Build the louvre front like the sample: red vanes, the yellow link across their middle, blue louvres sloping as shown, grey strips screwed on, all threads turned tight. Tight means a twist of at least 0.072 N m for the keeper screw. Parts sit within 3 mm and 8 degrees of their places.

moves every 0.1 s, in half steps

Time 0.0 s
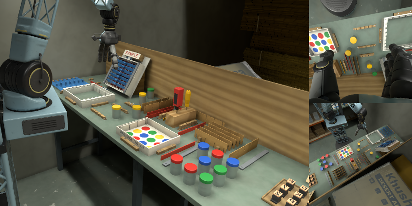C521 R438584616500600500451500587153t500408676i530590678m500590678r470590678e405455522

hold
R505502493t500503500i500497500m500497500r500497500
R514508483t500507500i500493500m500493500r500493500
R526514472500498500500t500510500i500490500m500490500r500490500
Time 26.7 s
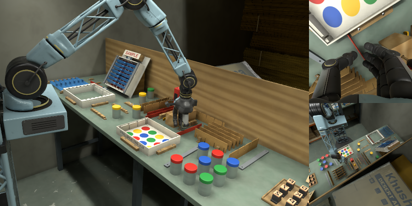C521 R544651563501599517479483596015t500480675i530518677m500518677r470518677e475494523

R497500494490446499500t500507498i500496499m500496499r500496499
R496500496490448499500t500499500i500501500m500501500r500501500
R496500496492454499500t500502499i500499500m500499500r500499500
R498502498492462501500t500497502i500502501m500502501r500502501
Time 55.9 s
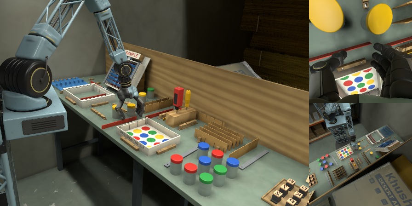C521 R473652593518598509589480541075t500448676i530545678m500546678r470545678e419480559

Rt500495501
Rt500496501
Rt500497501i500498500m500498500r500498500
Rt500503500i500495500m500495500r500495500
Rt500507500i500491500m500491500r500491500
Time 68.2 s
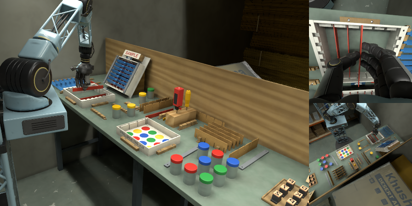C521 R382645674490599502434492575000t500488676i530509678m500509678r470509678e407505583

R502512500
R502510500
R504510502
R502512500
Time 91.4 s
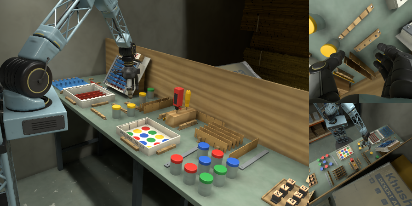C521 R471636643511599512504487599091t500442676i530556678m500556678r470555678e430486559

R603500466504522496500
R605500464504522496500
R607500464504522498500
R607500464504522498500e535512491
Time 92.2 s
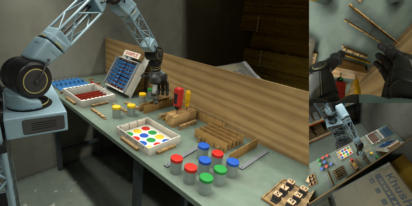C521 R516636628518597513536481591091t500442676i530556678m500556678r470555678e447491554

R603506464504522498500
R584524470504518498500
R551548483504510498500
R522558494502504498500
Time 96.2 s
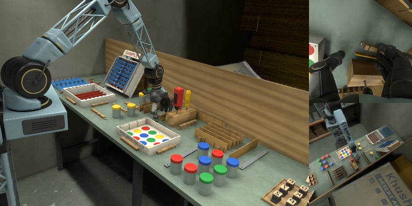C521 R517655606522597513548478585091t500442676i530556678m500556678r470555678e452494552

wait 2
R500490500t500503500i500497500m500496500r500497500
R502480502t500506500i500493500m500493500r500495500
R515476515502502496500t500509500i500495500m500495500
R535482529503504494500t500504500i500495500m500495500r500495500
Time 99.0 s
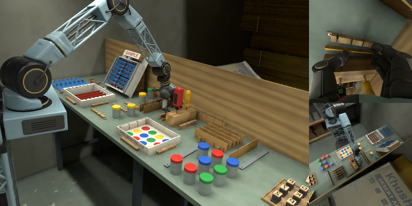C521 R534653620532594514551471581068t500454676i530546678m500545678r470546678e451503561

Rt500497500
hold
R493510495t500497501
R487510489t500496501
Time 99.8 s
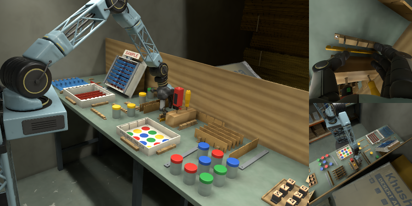C521 R530653617532594514551470581067t500455675i530546678m500545678r470546678e450500560

R491510491t500491502
R495510494
Rt500491501
Rt500491501
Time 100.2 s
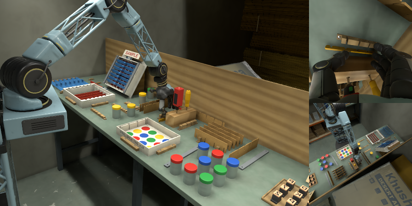C521 R530653616532594514551471581069t500454676i530546678m500545678r470546678e449500560

hold
hold
hold
R500512498t500492500
hold
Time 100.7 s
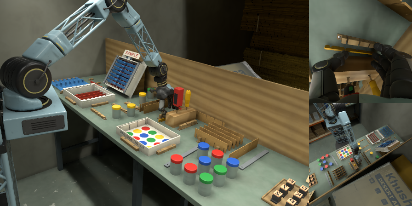C521 R530653616532594513551471581070t500452676i530546678m500545678r470546678e449500560

hold
hold
hold
Rt500494501
hold
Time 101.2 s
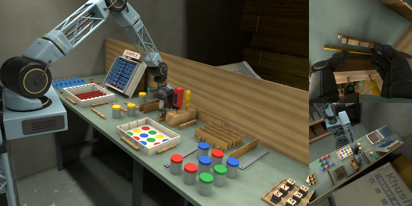C521 R530653616532594513551471581072t500451676i530546678m500545678r470546678e449500560

R493512493t500495501
R485512485
R478512478t500495501
R473512472
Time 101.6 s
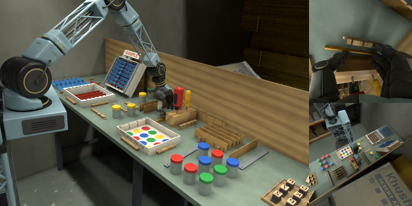C521 R526653613532594514551471581069t500453676i530546678m500545678r470546678e448498560

R471512472
R469512473
R472512474
R476510476t500491501
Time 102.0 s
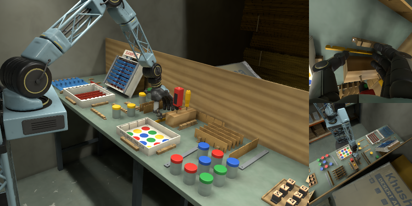C521 R521653608532594514551471581068t500454676i530546678m500545678r470546678e445494558

R484510483
hold
R498512496t500490501
hold
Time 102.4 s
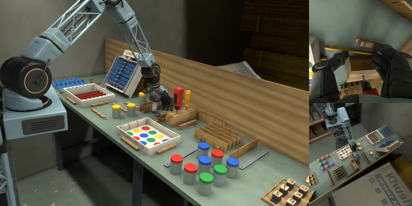C521 R519653607532594514551471581069t500453676i530546678m500545678r470546678e444493558

hold
Rt500491501
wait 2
Rt500492501
hold
Rt500493501
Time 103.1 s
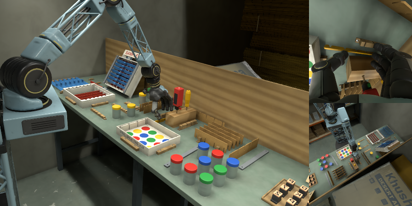C521 R519653607531594513551472581071t500451676i530546678m500545678r470546678e444493558

hold
Rt500494501
hold
R502510498t500497501i500499500m500499500r500498500
R502502498t500503500i500495500m500495500r500495500
R500492498t500507500i500492500m500492500r500492500
R496478498t500511500i500489500m500489500r500490500
R490464497t500512500i500488500m500488500r500488500
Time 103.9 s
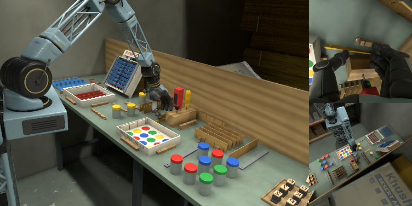C521 R519651607532594514551470581059t500457676i530539678m500538678r470539678e443491557

R477450494500504500500t500512500i500488500m500488500r500488500
R469440491500512504500t500512500i500488500m500488500r500488500
R469444489501522510500t500512500i500488500m500488500r500488500
R477458486499530514500t500512500i500494500m500495500r500494500
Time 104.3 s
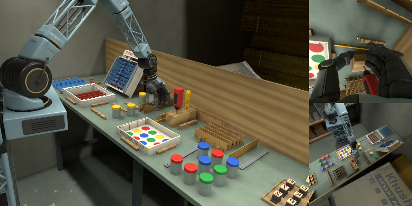C521 R513639605530594512559471576031t500470676i530524678m500524678r470525678e436483553

R481466486499536516500t500506500i500494500m500495500r500494500
R479466486499536516500t500506500m500496500
R478464484499536516500t500502499i500498499m500498499r500498499
R480466484499536516500t500507498i500496499m500496499r500496499
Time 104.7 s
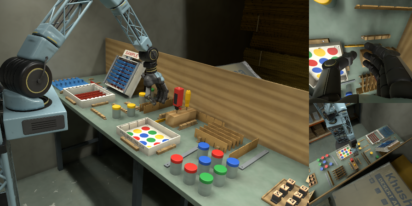C521 R509632602522597506579479557018t500478676i530519678m500519678r470519678e432479550

R480468484500536518500t500501500i500499500m500499500r500499500
R481466486500536518500t500504499i500498500m500498500r500498500
R480464484499536516500t500506498i500496499m500497499r500496499
R480466484499536516500t500500501i500501500m500501500r500501500e485490493
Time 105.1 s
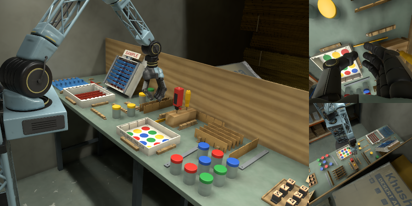C521 R504624598511599501593489534012t500482675i530516678m500517678r470517678e430475548

R481470486499532516500t500498501e489492493
R485474487499528514500m500502501r500502501e495492492
R491482491499520510500e499494492
R493488495499512506500
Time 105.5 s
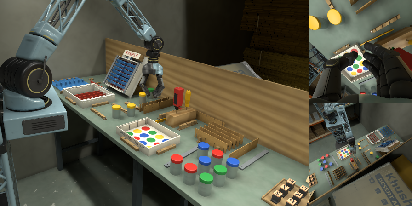C521 R501619596501600500599499514015t500481676i530518678m500518678r470518678e428474546

R496494496
R500498498500502500500
hold
hold
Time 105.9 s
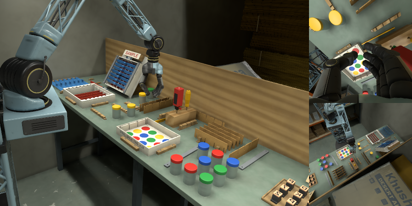C521 R500618595500600500599500511015t500480676i530518678m500518678r470518678e428473545

hold
hold
R500504500
R500516500e502516500
R500530500e502532500
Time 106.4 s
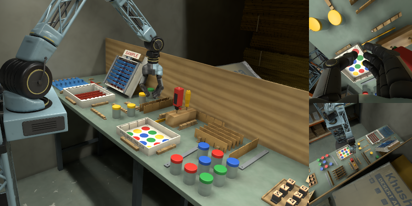C521 R500621595500600500599500511015t500480676i530518678m500518678r470518678e428475546

R500536498e500540498
R500530500e500532500
Re500518500
hold
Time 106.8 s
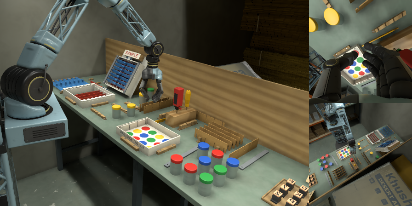C521 R500626595500600500599500511015t500480676i530518678m500518678r470518678e428481545

hold
hold
hold
B500500502
B500500507
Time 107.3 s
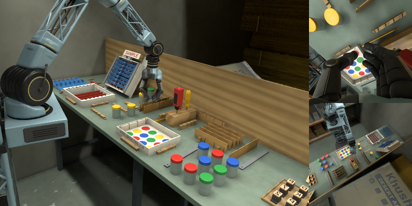C521 R500626596500600500599500512015t500480676i530518678m500518678r470518678e428481545

B500500516
B500500526
R498500500 B500500535
R498500502 B500500543
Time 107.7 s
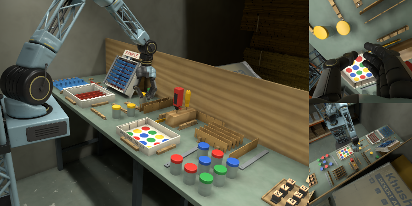C521 R489626606500600500598500520015t500480676i530518678m500518678r470518678e422481549

B500500551
R498500500 B500500558
R498500500 B500500564
R498500500 B500500568
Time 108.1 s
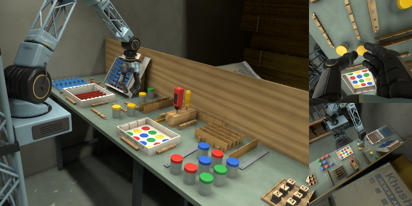C521 R463626624500600500593500537015t500480676i530518678m500518678r470518678e408481556

B500500572
B500500576
B500500578
B500500579
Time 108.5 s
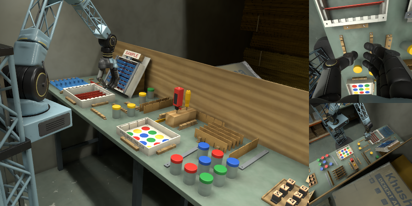C521 R426626641500600500582500557015t500480676i530518678m500518678r470518678e389481562

B500500578
B500500577
B500500574
B500500570
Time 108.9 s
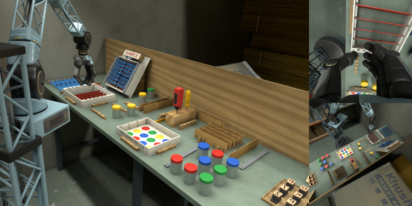C521 R391626648500600500569500572015t500480676i530518678m500518678r470518678e367481563

B500500565
B500500560
B500500553
B500500546
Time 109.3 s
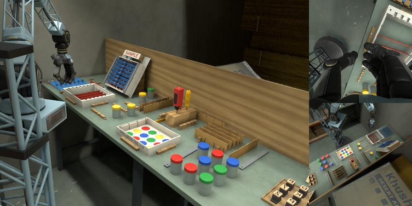C521 R356626648501600500554500584015t500480676i530518678m500518678r470518678e351481561

B500500538
R504500500 B500500529
B500500520
B500500511
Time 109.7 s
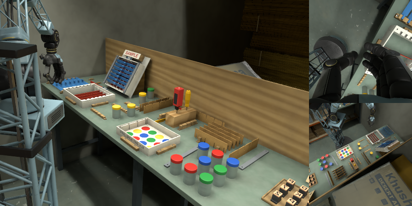C521 R342626646501600500547500588015t500480676i530518678m500518678r470518678e343481558

R502498502 B503500503
B512500499
R502500502 B525500499
B538500500
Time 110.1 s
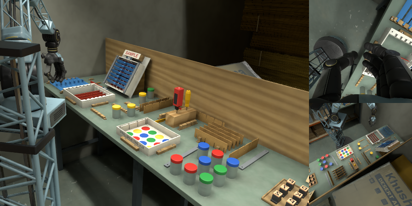C521 R343625653500600501547499588015t500480676i530518678m500518678r470518678e343481563

B548500500
B556500499
B562500499
B565500499
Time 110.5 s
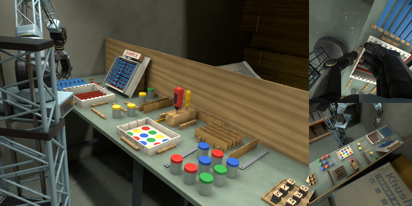C521 R346626678500600500547499588015t500480676i530518678m500518678r470518678e345481586

B564500500
B559500500
B553500499
B544500499
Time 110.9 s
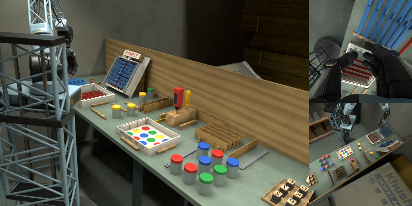C521 R348626702500600500547500588015t500480676i530518678m500518678r470518678e347481611

B533500500
B520500500
R500498496
hold
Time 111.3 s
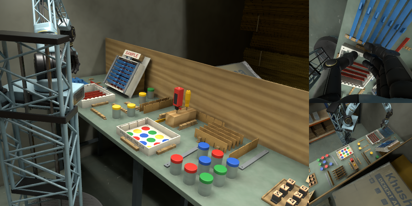C521 R349626709500600500547500588015t500480676i530518678m500518678r470518678e348481621

hold
hold
hold
hold
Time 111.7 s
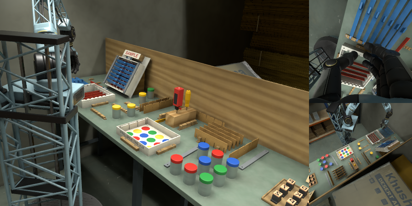C521 R349626709500600500547500588015t500480676i530518678m500518678r470518678e348481621

R509502509500502500500
R520508522500506500500
R534514537500510500500
R545520548500514500500
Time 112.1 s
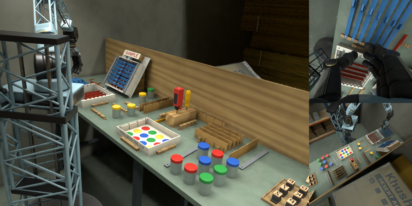C521 R354628714500600500552500585015t500480676i530518678m500518678r470518678e349483625

R558522563502518500500
R567526572502520500500
R569528576502520500500
R569528576502520500500
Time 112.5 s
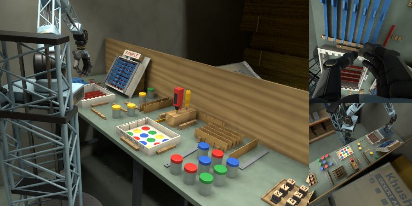C521 R368633730501600500564499577015t500480676i530518678m500518678r470518678e353493636

R569528576502520498500
R569528576502520498500
R567532574504520500500
R562538567504518500500
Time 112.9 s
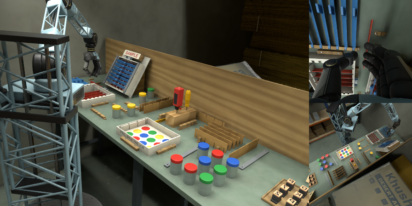C521 R382640746502600501574498567015t500480676i530518678m500518678r470518678e359506649

R542552544502512500500
R518562520502506500500
R503552506
R500532500
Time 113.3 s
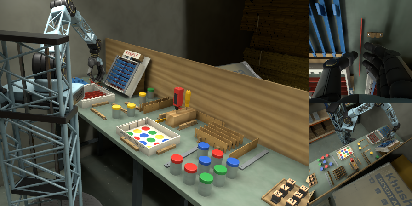C521 R386651750502600501577498564015t500480676i530518678m500518678r470518678e362517656

R500514500
R500506498
hold
hold
hold
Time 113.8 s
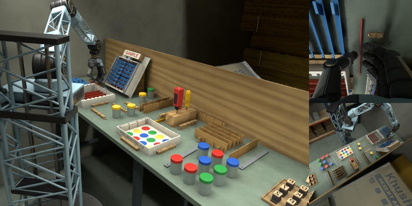C521 R386652750502600502577497564015t500480676i530518678m500518678r470518678e362517656

hold
R498508502
R496518502500498500500
R498526502
R500528502
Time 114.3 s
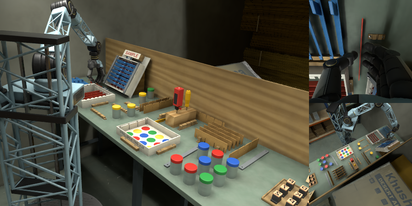C521 R386656750502600502576497564015t500480676i530518678m500518678r470518678e362520658

R500524500
R498520500
R498512500
R500504500
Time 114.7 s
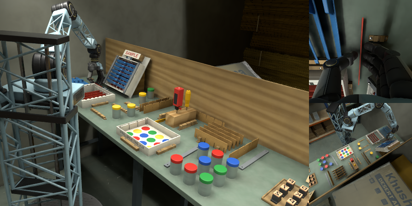C521 R386660751502600502576497564015t500480676i530518678m500518678r470518678e363522659

hold
hold
Rt500501500i500499500m500498500r500498500
Rt500504500i500496500m500495500r500494500
Rm500495500
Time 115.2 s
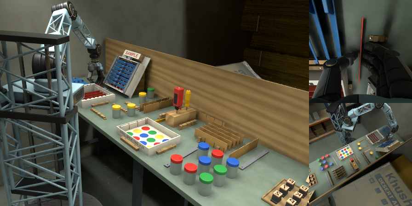C521 R386660751502600502576497564012t500481676i530517678m500517678r470516678e363522659

Rt500504500i500496500m500495500r500494500
Rt500504500i500496500m500495500r500494500
Rt500504500i500496500m500495500r500494500
Rt500504500i500495500m500495499
